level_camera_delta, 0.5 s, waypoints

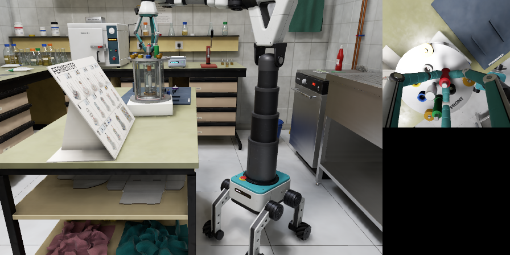R -191 59 1351, -1 100 -2, 95 2 31, 13, tips 0 -15 198, 10 5 198, -11 6 198. Base. Camera 1157, 0 30 95, 100 0 0

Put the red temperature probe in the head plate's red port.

R500501500500500500507t500496500i504502500m497502501
